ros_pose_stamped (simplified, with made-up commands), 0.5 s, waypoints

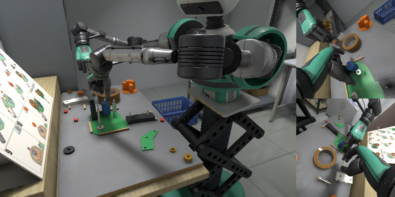R 521 -241 150, 0 0 -100, -2 100 0, 19, tips 15 30 124, 23 64 126, 6 64 126, -10 40 66, -22 39 60. L 494 -86 103, 1 0 -100, -8 100 0, 71, tips 15 12 123, 15 -106 124, 6 -43 77, -10 -40 66, -21 -39 59. Base. Camera 587 643 440, -33 -84 -43, -93 36 -1
right_pose: {position: {x: 0.5209, y: -0.2407, z: 0.1501}, orientation: {x: 0.012, y: -1.000, z: -0.002, w: 0.002}}
right_gripper: {position: 0.0189}
right_thumb: {thumb_x: 0.0149, thumb_y: 0.0300, thumb_z: 0.1244}
right_index: {index_x: 0.0234, index_y: 0.0637, index_z: 0.1256}
right_middle: {middle_x: 0.0064, middle_y: 0.0642, middle_z: 0.1255}
right_ring: {ring_x: -0.0101, ring_y: 0.0405, ring_z: 0.0661}
right_little: {little_x: -0.0217, little_y: 0.0392, little_z: 0.0599}
left_pose: {position: {x: 0.4945, y: -0.0863, z: 0.1033}, orientation: {x: -0.041, y: 0.999, z: 0.001, w: 0.004}}
left_gripper: {position: 0.0710}
left_thumb: {thumb_x: 0.0147, thumb_y: 0.0117, thumb_z: 0.1230}
left_index: {index_x: 0.0153, index_y: -0.1056, index_z: 0.1235}
left_middle: {middle_x: 0.0063, middle_y: -0.0431, middle_z: 0.0769}
left_ring: {ring_x: -0.0097, ring_y: -0.0403, ring_z: 0.0658}
left_little: {little_x: -0.0215, little_y: -0.0389, little_z: 0.0592}
base: {forward: 0.0000, left: 0.0000, turn_left: 0.000}

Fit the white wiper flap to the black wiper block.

right_pose: {position: {x: 0.5175, y: -0.2761, z: 0.1380}, orientation: {x: 0.001, y: -1.000, z: -0.002, w: 0.003}}
right_gripper: {position: 0.0183}
right_thumb: {thumb_x: 0.0147, thumb_y: 0.0301, thumb_z: 0.1244}
right_index: {index_x: 0.0234, index_y: 0.0635, index_z: 0.1258}
right_middle: {middle_x: 0.0063, middle_y: 0.0635, middle_z: 0.1258}
right_ring: {ring_x: -0.0103, ring_y: 0.0407, ring_z: 0.0655}
right_little: {little_x: -0.0216, little_y: 0.0394, little_z: 0.0595}
left_pose: {position: {x: 0.4829, y: -0.0643, z: 0.1300}, orientation: {x: -0.028, y: 1.000, z: 0.002, w: 0.004}}
left_gripper: {position: 0.0468}
left_thumb: {thumb_x: 0.0152, thumb_y: -0.0040, thumb_z: 0.1229}
left_index: {index_x: 0.0143, index_y: -0.0876, index_z: 0.1216}
left_middle: {middle_x: 0.0060, middle_y: -0.0435, middle_z: 0.0748}
left_ring: {ring_x: -0.0098, ring_y: -0.0403, ring_z: 0.0653}
left_little: {little_x: -0.0215, little_y: -0.0388, little_z: 0.0600}
base: {forward: 0.0001, left: 0.0002, turn_left: 0.000}
